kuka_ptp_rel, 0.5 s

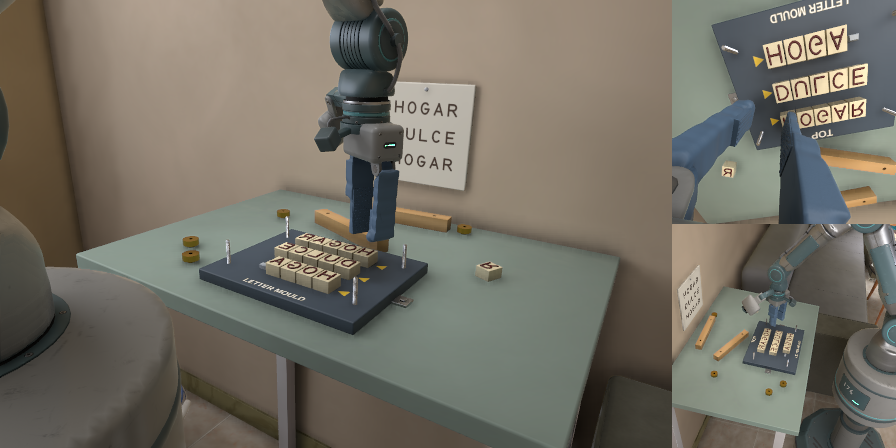R joints 58 28 116 0 35 17, 282 -407 85, 0 0 -100, 97 25 0, 37. Torso joints 151. Base. Camera -348 -220 311, 92 -22 -32, -22 -97 2

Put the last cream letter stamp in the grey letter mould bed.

PTP_REL {A1 7.36, A2 8.70, A3 -16.76, A4 -0.02, A5 8.21, A6 -54.77}
